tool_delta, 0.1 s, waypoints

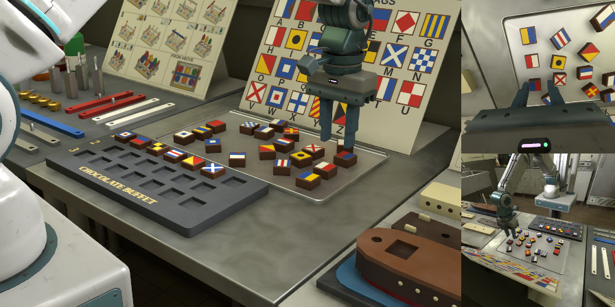R 181 364 887, 0 100 0, -72 0 69, 38. Camera 423, -1 41 91, 100 2 0

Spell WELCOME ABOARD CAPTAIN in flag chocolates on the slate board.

R484491511500499501500
